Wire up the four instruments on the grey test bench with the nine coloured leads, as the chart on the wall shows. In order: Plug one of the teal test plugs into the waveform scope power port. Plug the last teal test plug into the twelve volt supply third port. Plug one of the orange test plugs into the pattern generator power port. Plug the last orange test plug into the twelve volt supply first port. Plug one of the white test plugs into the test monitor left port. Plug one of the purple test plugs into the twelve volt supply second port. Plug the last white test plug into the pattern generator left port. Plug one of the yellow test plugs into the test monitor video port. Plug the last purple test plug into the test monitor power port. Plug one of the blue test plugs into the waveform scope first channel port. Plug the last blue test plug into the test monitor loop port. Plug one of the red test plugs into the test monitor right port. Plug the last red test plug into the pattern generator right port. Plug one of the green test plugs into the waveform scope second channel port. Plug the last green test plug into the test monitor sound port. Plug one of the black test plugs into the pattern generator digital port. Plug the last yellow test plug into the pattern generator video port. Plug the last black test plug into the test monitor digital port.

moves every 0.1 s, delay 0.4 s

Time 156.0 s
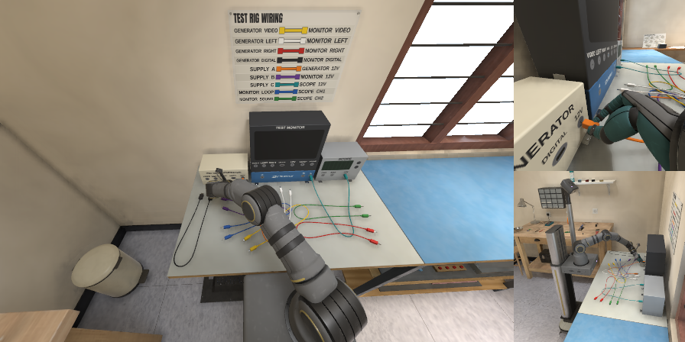C545 R482667398499568573600500502000t513530604i513548606m505536558e503596314 E497545

R497500505
R498500507
R498500508
R498500509t504534480m500501499
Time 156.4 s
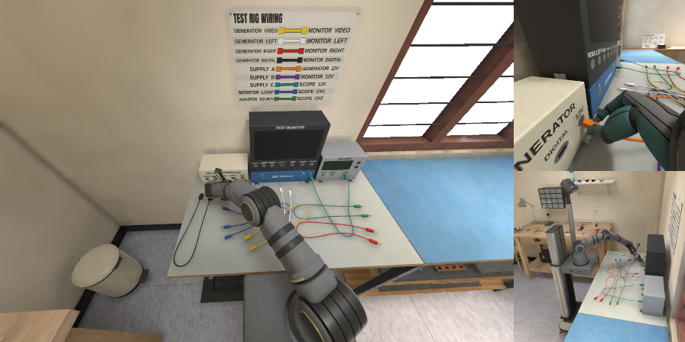C545 R481668398499568573600500501000t514531604i513548606m506537556e502598314 E497545

R498500510
R498500511
R498501512
R498501513
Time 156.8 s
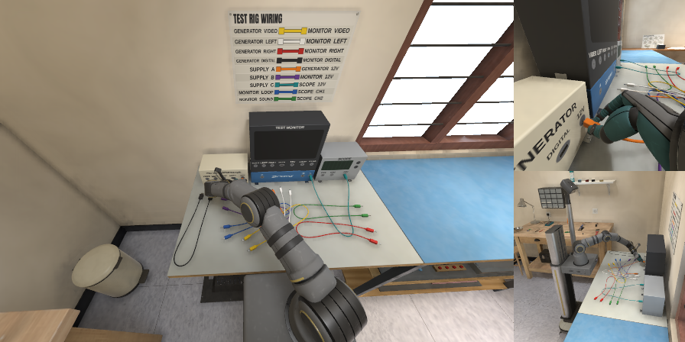C545 R480667399499568573600500501000t513531604i513549606m506537554e502599315 E497545

hold
hold
hold
hold
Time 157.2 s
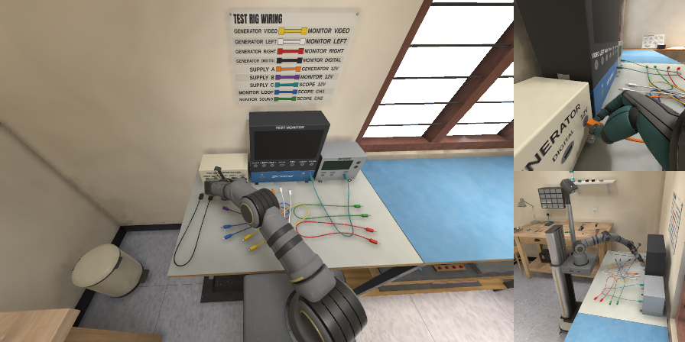C545 R480668401499568573600500501000t513533603i513551606m506538553e502601315 E497545

R501500502t502517493i504477491
R504500500500500500500t500499500i500499500
R504500499i500501500
Rt500499500i499501500
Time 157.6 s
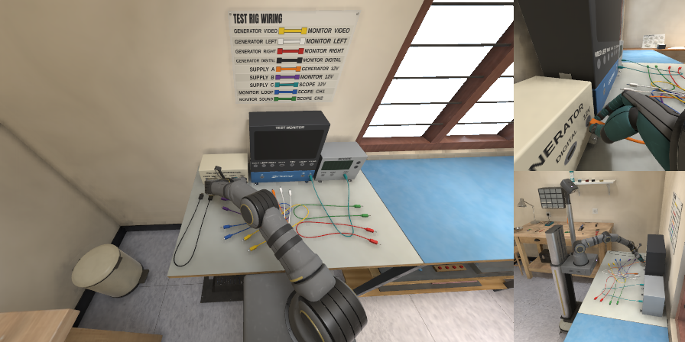C545 R480668402499568573600500501000t512534603i513552606m506538553e501601315 E497545

Rt500499499i499502499
Rt500498499i500502499
Rt500491500i500506499m500500502
R502499500t500488501m500499506
